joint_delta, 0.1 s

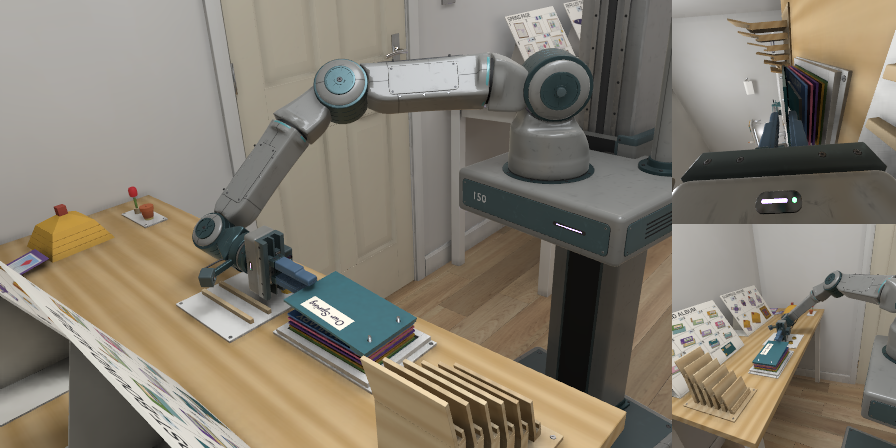R joints -138 -83 -142 63 24 94 139, 586 -36 69, -26 96 -13, 2 -13 -99, 14. Torso joints 541. Base. Camera 939 646 515, -47 -78 -41, -83 55 -9

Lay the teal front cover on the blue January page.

R499506486467509538503499 T498
